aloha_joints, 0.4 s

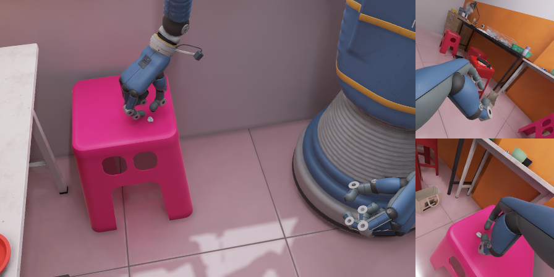R joints 119 33 -26 108 -35 39 18, 544 -667 489, 6 -1 -100, 95 -32 5, 6, tips 29 52 176, 32 99 179, 11 70 120, -19 65 107. L joints 96 7 13 121 -26 84 44, 562 32 541, 31 -82 -48, -95 -32 -6, 19, tips 29 -44 176, 31 -106 178, 11 -71 119, -18 -65 107. Torso joints 18. Camera 1289 95 1573, -53 -37 -76, -56 83 -1
[1.674, 0.124, 0.235, 2.108, -0.460, 1.469, 0.762, 0.12, 0.029, -0.044, 0.176, 0.031, -0.106, 0.178, 0.011, -0.071, 0.119, -0.018, -0.065, 0.107, 2.082, 0.571, -0.457, 1.885, -0.608, 0.677, 0.309, 0.04, 0.029, 0.052, 0.176, 0.032, 0.099, 0.179, 0.011, 0.070, 0.120, -0.019, 0.065, 0.107, 0.018]

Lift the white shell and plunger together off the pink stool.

[1.674, 0.124, 0.235, 2.109, -0.460, 1.470, 0.762, 0.12, 0.029, -0.044, 0.176, 0.030, -0.106, 0.178, 0.011, -0.071, 0.120, -0.018, -0.065, 0.107, 2.057, 0.468, -0.453, 1.940, -0.326, 0.668, 0.334, 0.04, 0.029, 0.052, 0.176, 0.032, 0.098, 0.179, 0.011, 0.070, 0.120, -0.019, 0.065, 0.106, 0.018]
